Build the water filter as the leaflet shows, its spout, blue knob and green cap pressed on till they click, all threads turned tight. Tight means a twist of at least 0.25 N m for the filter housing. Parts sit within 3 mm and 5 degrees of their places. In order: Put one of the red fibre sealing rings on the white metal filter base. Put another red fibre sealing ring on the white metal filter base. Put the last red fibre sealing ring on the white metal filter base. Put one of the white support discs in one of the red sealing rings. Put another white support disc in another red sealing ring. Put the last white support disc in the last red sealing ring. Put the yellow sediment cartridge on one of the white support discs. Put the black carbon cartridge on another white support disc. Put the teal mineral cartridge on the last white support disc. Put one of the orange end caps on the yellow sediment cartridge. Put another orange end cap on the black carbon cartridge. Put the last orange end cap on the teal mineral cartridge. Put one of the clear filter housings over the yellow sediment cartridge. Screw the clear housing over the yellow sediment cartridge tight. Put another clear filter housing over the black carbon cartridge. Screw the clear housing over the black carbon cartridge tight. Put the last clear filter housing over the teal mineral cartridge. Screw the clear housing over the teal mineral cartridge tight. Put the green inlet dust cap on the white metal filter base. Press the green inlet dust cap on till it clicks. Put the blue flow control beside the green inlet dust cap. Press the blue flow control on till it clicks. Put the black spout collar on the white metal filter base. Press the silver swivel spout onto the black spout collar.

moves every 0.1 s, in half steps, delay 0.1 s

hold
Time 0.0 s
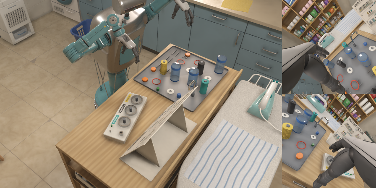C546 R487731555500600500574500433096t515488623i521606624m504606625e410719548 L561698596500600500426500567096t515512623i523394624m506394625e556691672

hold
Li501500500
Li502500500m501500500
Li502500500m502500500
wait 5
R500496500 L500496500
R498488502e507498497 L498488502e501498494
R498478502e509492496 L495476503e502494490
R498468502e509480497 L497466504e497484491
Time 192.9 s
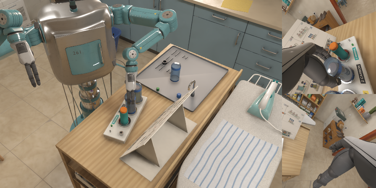C546 R396673452500600500542500409096t515488623i521606624m504606625e331673477 L488747491500600501480498598064t515493624i524413626m506414626e538680563

L500502498500388500500e444502415
L500502500500404500500
L500498500500446498500
L500500502
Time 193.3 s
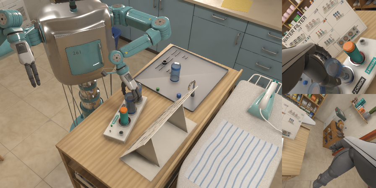C546 R395673452500600500542500409096t515488623i521606624m504606625e331673477 L488747491499600500421499561064t515493624i524413626m506414626e529681547

hold
L500502500500500500500
hold
Lt500499500i500501500m500502500
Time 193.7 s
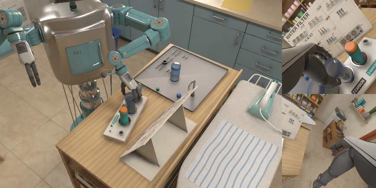C546 R396673452500600500542500409096t515488623i521606624m504606625e331673477 L488747491499600500419499559064t515493624i524413626m506414626e527681545

L500500500500502500500t500493500i500506500m500508500
L500502500500506500500t500488500i500511500m500512500
L500502500500510500500i500511500m500505500
L500502500500516500500t500502500i500505500m500500499
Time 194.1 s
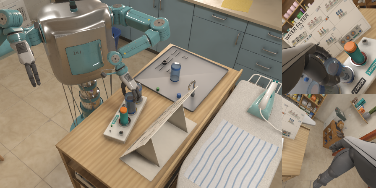C546 R396673452500600500542500409096t515488623i521606624m504606625e331673477 L488747491499600500421499561052t515488625i524420626m506420626e527681546

L500502500502546500500t500496499i500501499m500504498
L500502500502582500500t500488499i499504499m500508498e547492563
L500500502500604500500t501481497i499507499m500510498
L500500502500610502500e545492579
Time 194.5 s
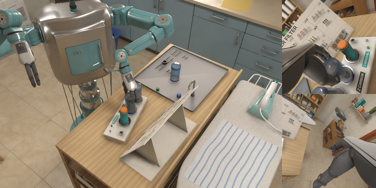C546 R395673452500600500542500409096t515488623i521606624m504606625e331673477 L488747491499600501453499588052t516487624i524421625m506421625e533681552

L500500502500604502500i499509499m500510498
L500500500500592502500m500511498e520478546
L500500500500584500500t499483498
L502500500500576500500
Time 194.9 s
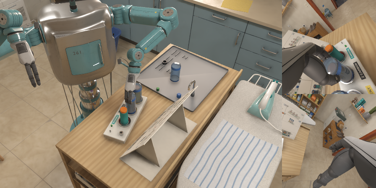C546 R396673452500600500542500409096t515488623i521606624m504606625e331673477 L488748491500600502522498597051t516486624i524421625m506420625e540678566

L502500500500570500500
L502500500500568500500e501528494
L502500500500574500500
L502500500500580500500
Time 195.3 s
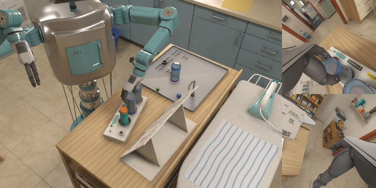C546 R395673452500600500542500409096t515488623i521606624m504606625e331673477 L488748491501600501567499574051t516486624i524421625m506421625e540679567

L500500500500586500500
L502500500500596500500
L502500500500608500500e457526423
L500500500500614500500
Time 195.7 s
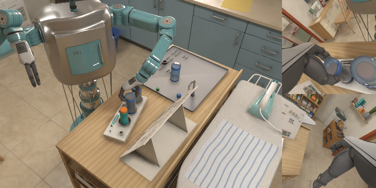C546 R395673452500600500542500409096t515488623i521606624m504606625e331673477 L488748491501600500598499519051t516486624i524421625m506420625e537688559

L500500500500614498500
L500500500500614498500e426502415
L500498500500602498500
L500498500502564498500
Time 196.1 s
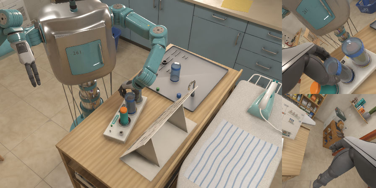C546 R396673452500600500542500409096t515488623i521606624m504606625e331673477 L488748491500600499581499442051t516486624i524421625m506421625e525690542

Lt498483497
hold
L500498500500502498500
hold
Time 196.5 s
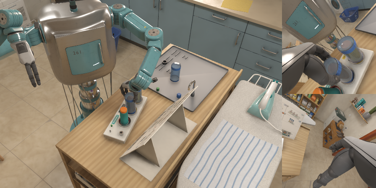C546 R396673452500600500542500409096t515488623i521606624m504606625e331673477 L488748491500600500569499428051t516487624i524421625m506421625e519690537

Lt498483498i500508499m500510498
L500498498500498500500t499492499i500504499m500505499
L500496498500494500500t500501500i499500500m500501500
L500496500500490500500i499499500m500499500
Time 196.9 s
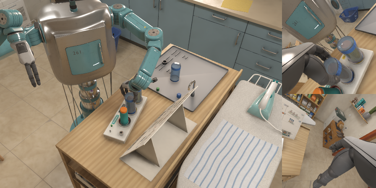C546 R396673452500600500542500409096t515488623i521606624m504606625e331673477 L488748491501600500570499428052t515487624i524421625m506420626e519690537

L500496500500488500500t500502500i500498500m500499500
L500498498500462500500t500502500i500498500m500498500
L500500500500422498500t500503500i500497500m500497500e552496550
L502502500500394498500t500504500i500495500m500495500
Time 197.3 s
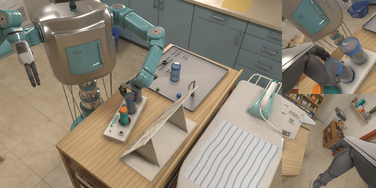C546 R395673452500600500542500409096t515488623i521606624m504606625e331673477 L488747491501600500583499445057t515490624i524418625m506418626e522690540

L502500502500386500500e568490584
L500500500500386502500
L500500500500386502500e549474580
L500500500498396502500
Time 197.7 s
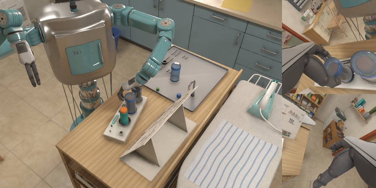C546 R396673452500600500542500409096t515488623i521606624m504606625e331673477 L488747491502600501597498522064t515493624i524414625m506414626e535688555

L500500502498412502500e518452544
L500500502500422502500
L500500502500426500500
Re500498500 L498500502500430500500e502480511
